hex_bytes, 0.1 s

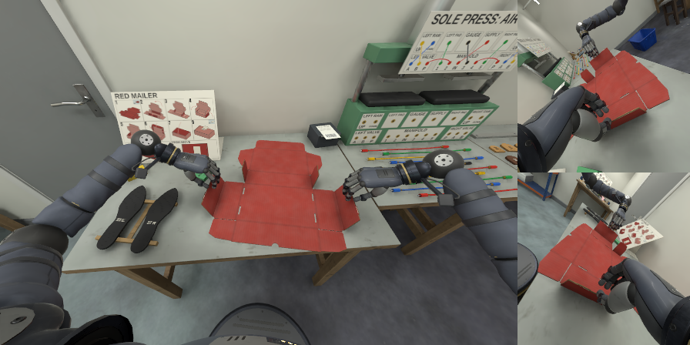R 309 459 329, -23 97 5, -95 -24 19, 10, tips 17 40 121, 21 65 125, 4 66 125, -12 66 122, -28 68 109. L -173 459 385, 23 97 -1, -97 23 3, 11, tips 17 -40 121, 21 -66 125, 4 -65 126, -12 -66 122, -28 -68 109. Base. Head 6 46. Camera 544, 0 72 70, 100 0 0

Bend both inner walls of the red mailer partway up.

7EE781827800800800E1F7FC7E48018008008008008008008008008008008008007F187481D800800800DF07FC817810800800800800800800800800800800800800800800800800800
